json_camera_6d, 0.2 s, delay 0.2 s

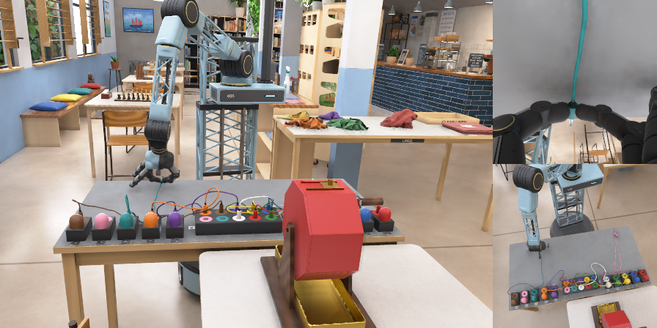R -366 74 1647, -12 73 67, -99 -5 -12, 6, tips 0 -19 157, 30 114 166, 0 11 160, -30 112 168. Base. Camera 614, 4 -95 -31
{"arm": {"position": [-0.366, 0.074, 1.647], "rotation": [0.050, 0.681, -0.731, -0.992, -0.054, -0.118], "gripper": 0.006, "thumb": [0.000, -0.019, 0.157], "index": [0.030, 0.114, 0.166], "middle": [0.000, 0.011, 0.160], "ring": [-0.030, 0.112, 0.168]}, "base": [0.000, 0.000, 0.000]}

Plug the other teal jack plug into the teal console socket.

{"arm": {"position": [-0.365, 0.066, 1.644], "rotation": [0.052, 0.684, -0.728, -0.992, -0.048, -0.115], "gripper": 0.000, "thumb": [0.000, -0.015, 0.156], "index": [0.030, 0.113, 0.167], "middle": [0.000, 0.007, 0.158], "ring": [-0.030, 0.107, 0.170]}, "base": [0.000, 0.000, 0.000]}
